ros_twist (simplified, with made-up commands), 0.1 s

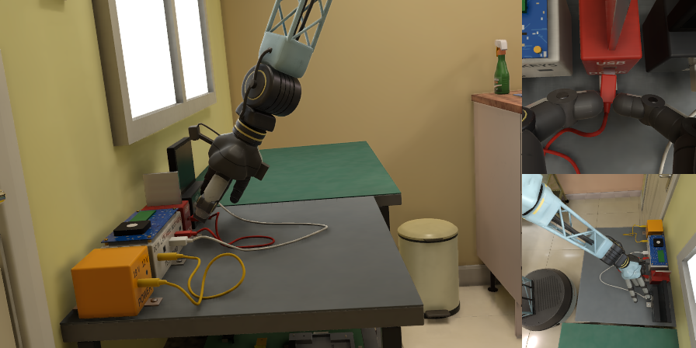R 885 -270 846, 50 -26 -82, -41 -91 4, 8, tips 0 -18 158, 30 107 171, 0 14 160, -30 126 155. Camera 1006 782 1126, -22 -96 -20, -97 24 -10

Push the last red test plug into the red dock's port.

twist: {linear: {x: -0.009, y: 0.005, z: 0.005}, angular: {x: 0.00, y: 0.00, z: 0.00}}
gripper: {position: 0.000}
thumb: {thumb_x: 0.000, thumb_y: 0.000, thumb_z: 0.000}
index: {index_x: 0.000, index_y: 0.000, index_z: 0.000}
middle: {middle_x: 0.000, middle_y: 0.000, middle_z: 0.000}
ring: {ring_x: 0.000, ring_y: 0.000, ring_z: 0.000}
